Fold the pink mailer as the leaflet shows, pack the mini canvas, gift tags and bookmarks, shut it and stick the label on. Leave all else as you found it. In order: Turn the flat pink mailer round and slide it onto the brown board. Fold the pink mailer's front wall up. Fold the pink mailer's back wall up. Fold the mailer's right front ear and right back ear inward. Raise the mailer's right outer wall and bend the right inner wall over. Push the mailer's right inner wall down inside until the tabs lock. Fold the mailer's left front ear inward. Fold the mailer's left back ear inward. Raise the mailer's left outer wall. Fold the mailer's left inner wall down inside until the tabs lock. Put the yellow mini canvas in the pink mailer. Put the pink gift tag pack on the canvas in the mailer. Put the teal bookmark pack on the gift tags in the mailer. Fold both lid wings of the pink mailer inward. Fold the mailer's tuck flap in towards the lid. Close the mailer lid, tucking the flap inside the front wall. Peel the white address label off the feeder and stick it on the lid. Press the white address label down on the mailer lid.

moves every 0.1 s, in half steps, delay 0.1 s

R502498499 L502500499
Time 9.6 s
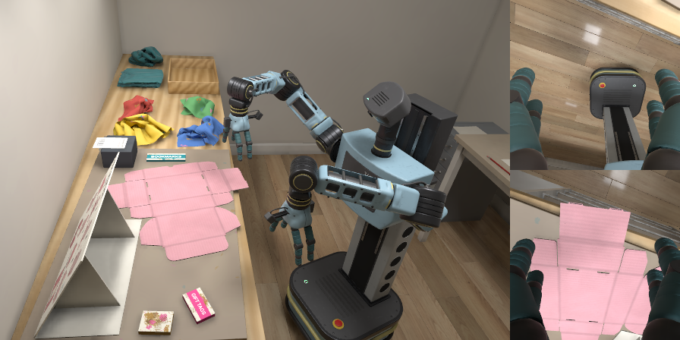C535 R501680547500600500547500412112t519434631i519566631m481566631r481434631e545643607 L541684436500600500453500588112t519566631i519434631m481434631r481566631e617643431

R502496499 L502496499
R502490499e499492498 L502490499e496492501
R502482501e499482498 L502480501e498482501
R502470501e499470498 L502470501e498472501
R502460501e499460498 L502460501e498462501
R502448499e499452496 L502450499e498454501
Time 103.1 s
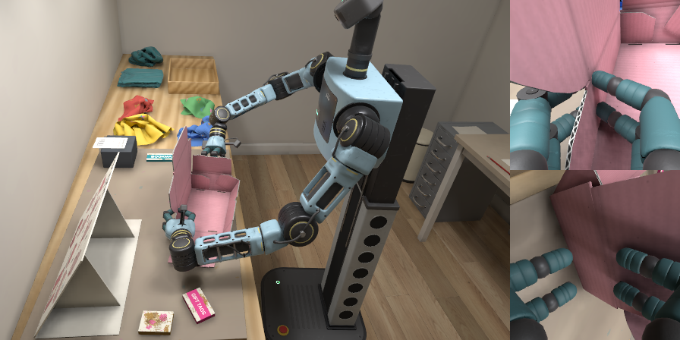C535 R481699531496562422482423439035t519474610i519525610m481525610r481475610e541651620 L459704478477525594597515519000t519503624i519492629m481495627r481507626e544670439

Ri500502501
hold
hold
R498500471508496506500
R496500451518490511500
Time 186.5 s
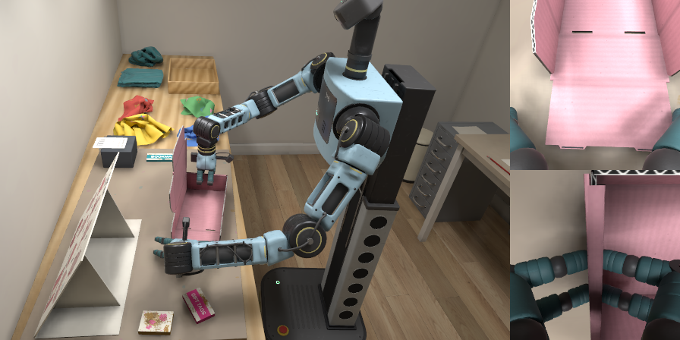C535 R476708527500600499498499400003t519491607i519509607m481509607r481491607e523656588 L472711451500570572600501499112t518589617i519412618m481412618r481588618e548665422

L516508547471500500500
L507504540484500501500
L503502524
hold
Lt501499500
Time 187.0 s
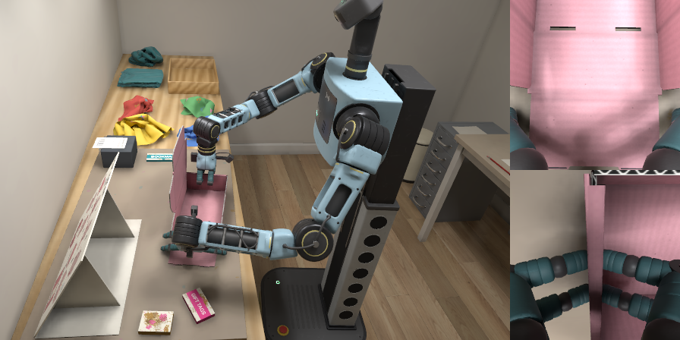C535 R476708527500600499498499400003t519491607i519509607m481509607r481491607e523656588 L475712456501581559600500498112t518590617i519412618m481412618r481588618e551667423

Li500498499
Lt501500500i500499500r500499501
L498498501502500499500t500497502i500509506m500506504r500492505
L499496496506500500500t500488508i500526514m500521512r500477513
L500494494t500477513i500541517m500537517r500461516
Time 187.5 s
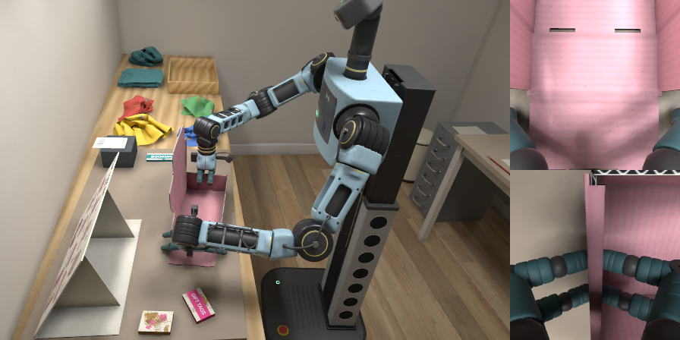C535 R476708527500600499498499400003t519491607i519509607m481509607r481491607e523656588 L475712457501580559600500498112t519589617i519412618m481412618r481587619e551667423

L500494494t500479511i500536513m500534514r500464513
L499496496t500470510i500541507m500545509r500450510
L499496498498500499500t500477506i500525503m500539507r500459508
L500494500494500500500t500495502i500504501m500516505r500482506
L498498501492500500500t500511497i500485497m500494498r500506498
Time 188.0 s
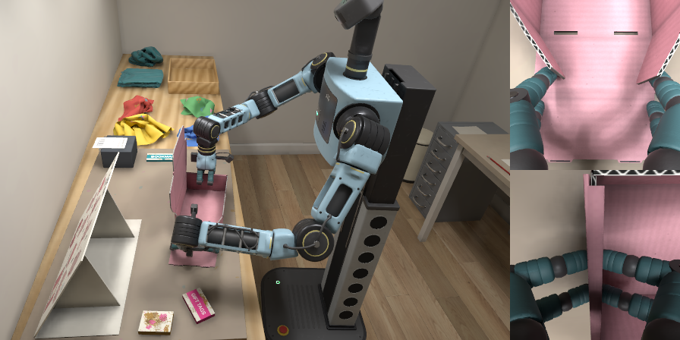C535 R476708527500600499499499400003t519491607i519509607m481509607r481491607e523656588 L475710456501580560600500498076t519553633i519461635m481439632r481562631e551667422

L498494501490500501500t500510498i500488496m500497499r500503500
L501492502490500501500i500494497r500501500
L501490504489500499500t500501501i500499499r500501501
L500490506487500500500t500501500i500496499m500502500r500499500
L498490509487500500500t500496501i500502500m500506502r500494502
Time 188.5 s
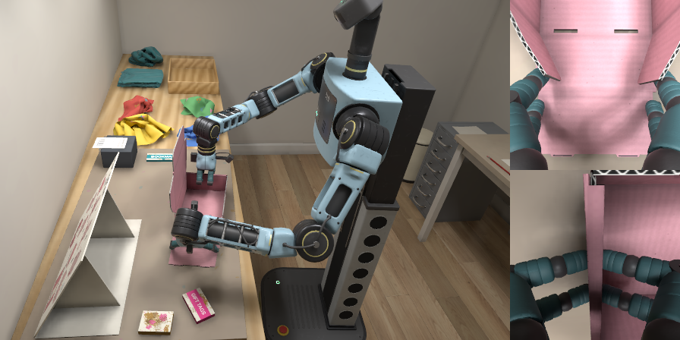C535 R476708527500600499499499400003t519491607i519509607m481509607r481491607e523656588 L475709456501584555600500498100t518564632i519448632m481436631r481565631e551666421

L499492511485500500500t500488502i500516500m500519504r500481504
L500492513484500501500t500476504i500535498m500536504r500464504
L500492515482500501500t500466502i500550490m500552497r500448498
L501492516482500501500t500470500i500542490m500545494r500455495
L501494516482500501500t500477495i500528488m500532488r500468488
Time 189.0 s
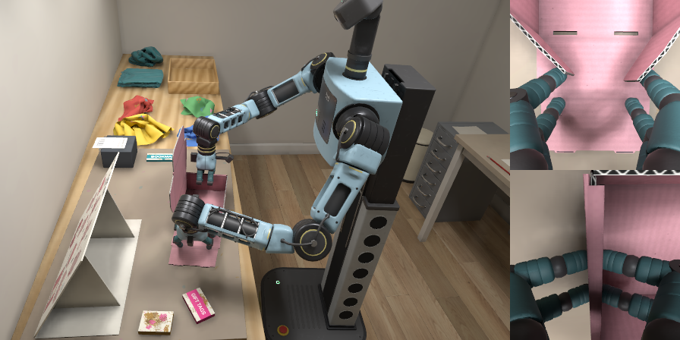C535 R476708527500600499499499400003t519491607i519509607m481509607r481491607e523656588 L475707457500590544600500498040t518538635i519481630m481476635r481525635e550666421

L499496519482500501500t500500499i500498500m500500498r500500498
L499496519481500499500t500514501i500480508m500478506r500523505
L500494521481500499500t500499499i500496509m500494508r500513509
L500494523479500500500t500494498i500501506m500497507r500506507
L501492525477500500500t500493498i500505501
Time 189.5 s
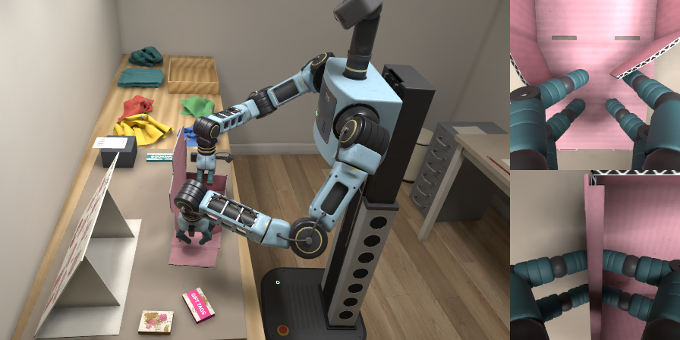C535 R476708527500600499499499400003t519491607i519509607m481509607r481491607e523656588 L475706460500594533600500498034t518535634i519484630m481479634r481523635e548665423

L501494525477500500500t500496499i500502500
L500492529477500500500t500507501i500493500m500494500r500502500
L501494531477500500500t500516503i500485500m500486498r500511498
L501492539475500501500t501507501i500496500m500496500r500501500
L500492550473500502500t501511502i500492500m500492499r500507499
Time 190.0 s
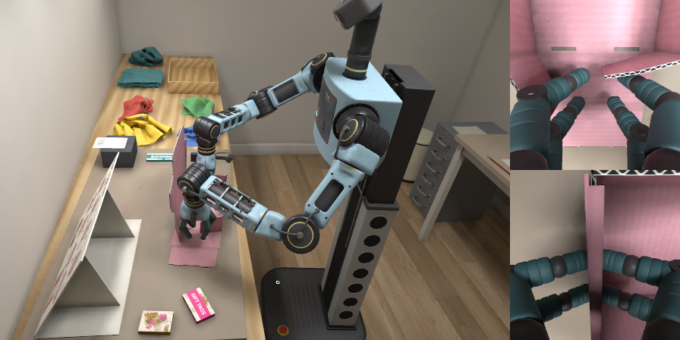C535 R476708527500600499499499400003t519491607i519509607m481509607r481491607e523656588 L475705466500599516600500498038t518536634i519482632m481476637r481526638e543665427

L501492560475500501500t501499499i500501500m500502500r500498500
L500494565479500500500t500509501i500493500m500493499r500507499
L501496566485500500500t500510501i500491500m500491499r500509498
L501498566t500525498i500478500m500481496r500517495
L501498554t500517498i500484499m500489497r500509496
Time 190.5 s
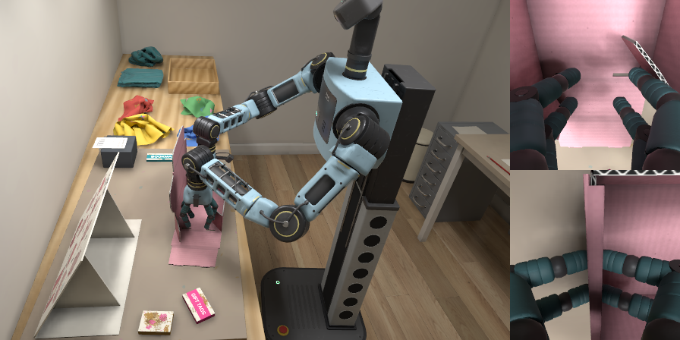C535 R476708527500600499499499400003t519491607i519509607m481509607r481491607e523656588 L475704478500600501600500498055t519546635i519475632m481469636r481532637e536664436

L501500533t500531488i500472499m500475495r500523494
Lt500530484i500478499m500479496r500522496
L502500506t501531481m500484497r500517497
Lt500504497m500493499r500506499
Lt500493501i500498499m500497499r500499500
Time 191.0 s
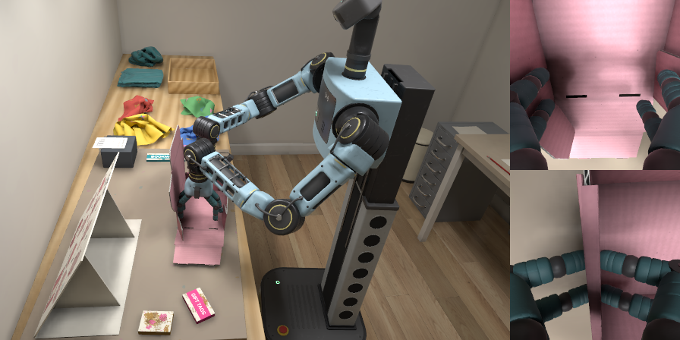C535 R476708528500600499499499400003t519490607i519508606m481510606r481491606e523656589 L475703483499600500600501499108t519570628i519446632m481448632r481558631e535665439

L505472494t500494502i500500499m500498499r500497500e490486488
L501432481t500490502i500502500m500501499r500496500e475464466
L501414460508500498500t500491501i500504500m500503499r500496500e477450436
L503424439520500498500t500493501i500503500m500502500e496450409
L507446423534500496500t500494500e523456393
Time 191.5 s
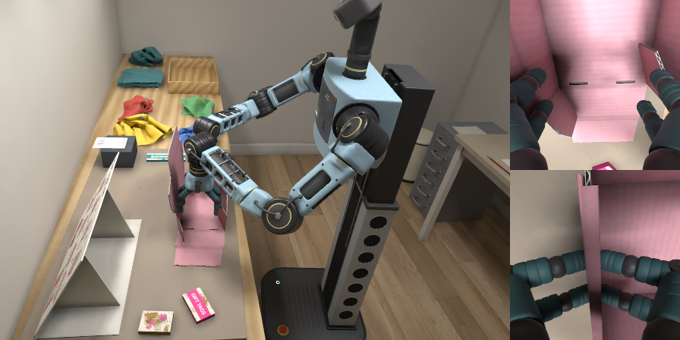C535 R476708528500600499500499400003t519490606i519509606m481510607r481491606e523656588 L475694480499600502600501498095t518557631i519446631m481447631r481554631e533658430

L508464412543500498500t500495501i500507501m500507501r500493501e546470395
L508478412547500497500t500491501i500513501m500514501r500486501e558482408
L508486414548500499500t500499500i500499500m500499500r500500501
L509492424548500499500m500496500r500504500
L508498435548500499500
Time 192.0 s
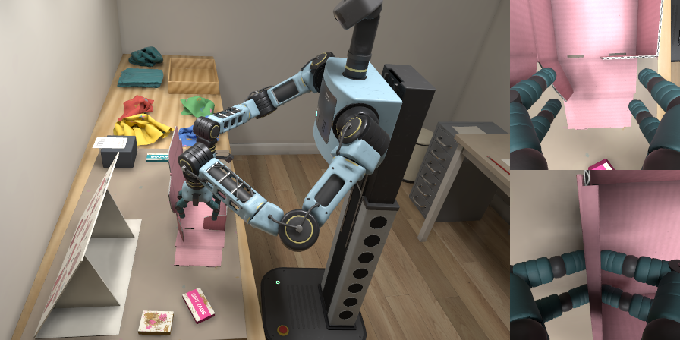C535 R476708528500600499500499400003t519490606i519509606m481510607r481491606e523656588 L477688465501596529600500498078t518549632i519455632m481455632r481545632e542655414

L507502446548500499500m500496499r500504499
L508506450548500499500
L509508454548500499500
L509510454546500499500
L506510465537500499500
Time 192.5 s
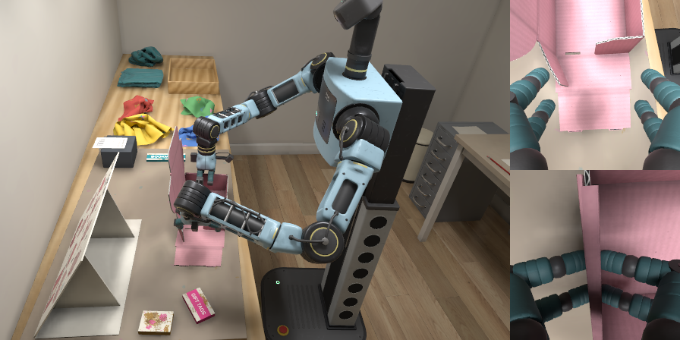C535 R476708528500600499500499400003t519490606i519509606m481510607r481491606e523656588 L479688453501578562600500498088t518552631i519448631m481448631r481552631e554656407

L504506478
hold
hold
hold
hold
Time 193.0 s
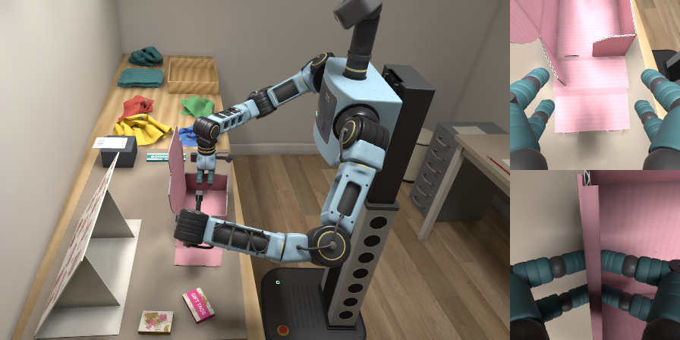C535 R476708528500600499500499400003t519490606i519509606m481510607r481491606e523656588 L480688449501570572600500498088t518552631i519448631m481448631r481552631e555657407

hold
hold
L497502503
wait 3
L498502501t500498500i500501500m500502500r500499500
L491518498498498499500t500496501i500505501m500506501r500495501
R500514500500500500500 L482536497496494499500t500488501i500518501m500518501r500482501
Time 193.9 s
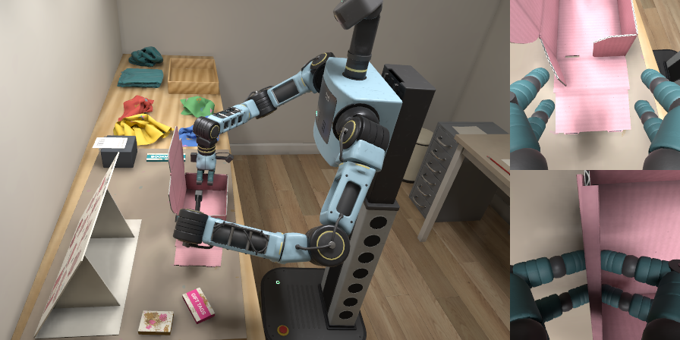C535 R476708528500600499500499400003t519490606i519509606m481510607r481491606e523656588 L480689449501570572600500498088t518552631i519448631m481448631r481552631e555657407

R500514500500498500500 L476552495494494500500t500495500i500505500m500505500r500495500
R500514500500496500500 L472556496492492500500t500497499i500503499m500504499r500497499
R500514500499496498500 L472560498490494501500t500497499i500502499m500501499r500498499
R500514500499496498500 L474560503485494500500t500498500m500504500
L477556521477496500500t500487499i500520498m500520498r500480498
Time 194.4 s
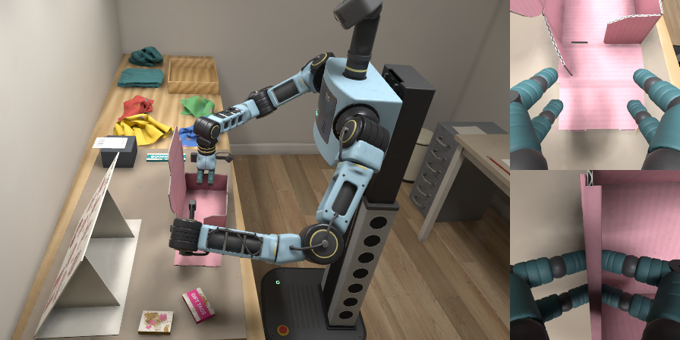C535 R476709528500600499502499400003t519490606i519509606m481509606r481491606e523656588 L475698448499572569600500502071t518544631i519457631m481457631r481543631e552658411

L483550540471496500500t500494500i500507500m500508500r500493500
R500514500502498499500 L496532551466498499500t500499500i500498500m500498500r500502500
L511514553466498499500
L523498550463500501500t500504500
L530490545458500500500i500497500r500503500
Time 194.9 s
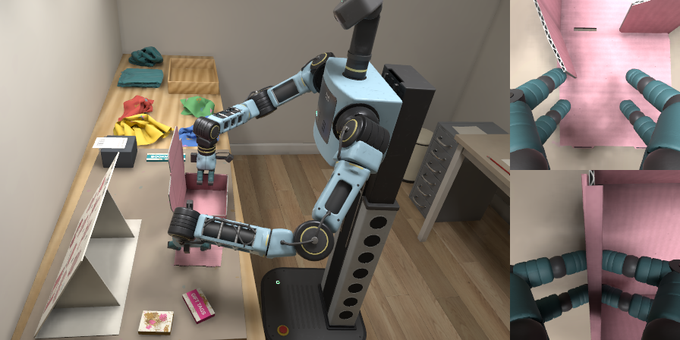C535 R476709528500600500503500400003t519490606i519509606m481509606r481491606e522656588 L473707455498584554600500504059t519538631i519463631m481464631r481537631e549660414

L530484545456500498500
L526484547454500499500
L519486551456500498500
L512486555456500498500t500502500i500498500m500498500r500502500
L505488559462500499500
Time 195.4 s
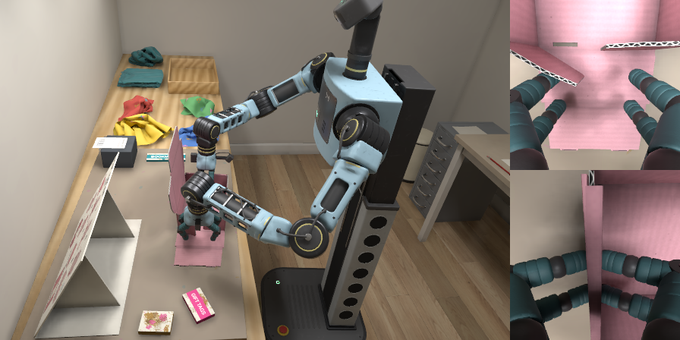C535 R476709527500600500503500400003t519490606i519509606m481509606r481491606e522656588 L478705464499597525600500504064t519540631i519460631m481461631r481540631e546660416

L498488559466500499500t500505500i500493500m500494500r500506500
L495490560475500499500t500505500i500492500m500494500
L493494562481500499500t500506500i500491500r500505500
L494496564t500512500i500486499m500491500r500509500
L493498562t500509500i500489499m500495500r500506500
